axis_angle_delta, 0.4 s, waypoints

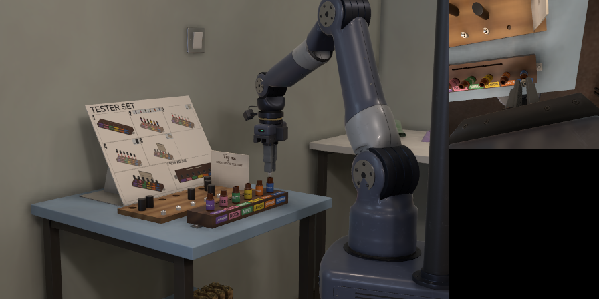R 395 -282 902, 0 0 -100, -17 -99 0, 12. Base. Camera -87 1387 1240, 34 -93 -16, -94 -35 0

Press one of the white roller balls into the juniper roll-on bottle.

position: 0.0 0.0 -1.1; gripper: 0.0
base: -0.1 -0.1 -0.1
